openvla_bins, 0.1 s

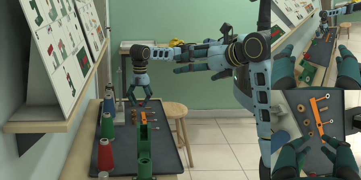R 18 54 1410, -1 96 27, 97 7 -23, 28, tips 19 -22 131, 19 22 131, -19 22 131, -19 -22 131. L 172 -62 894, -49 16 85, 87 13 48, 112, tips 19 66 131, 19 -66 131, -19 -66 131, -19 66 131. Base. Camera 621, -2 -94 -33

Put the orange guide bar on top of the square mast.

131 136 126 131 116 123 64 128 128 128 128 128 128 128 128 128 128 128 128 128 128 128 128 128 128 255 128 128 128 128 128 128 128 128 128 128 128 128 128 128 128
